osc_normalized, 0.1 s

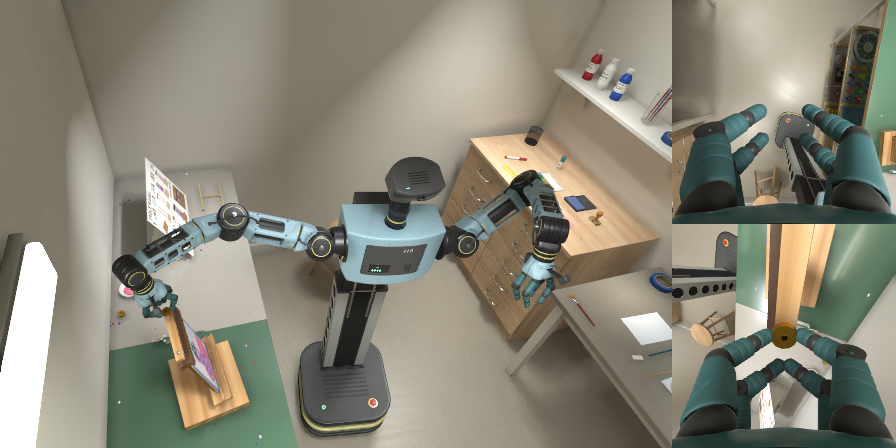R 181 -706 415, -16 22 -96, 42 -87 -26, 20, tips 18 -18 130, 19 19 130, -19 6 127, -19 -6 127. L 339 335 612, 31 0 -95, 26 -96 9, 36, tips 19 26 131, 19 -26 131, -19 -26 131, -19 26 131. Base. Camera 998 -429 1589, -69 18 -70, 13 98 12

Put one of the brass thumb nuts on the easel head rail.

[-0.001, 0.021, 0.004, -0.019, 0.070, -0.270, 0.91, 0.000, 0.000, 0.000, 0.000, 0.000, 0.000, 0.000, 0.000, 0.000, 0.000, 0.000, 0.000, 0.000, 0.000, 0.000, 0.000, 0.000, 0.000, 0.35, 0.000, 0.000, 0.000, 0.000, 0.000, 0.000, 0.000, 0.000, 0.000, 0.000, 0.000, 0.000, 0.000, 0.000, 0.000]
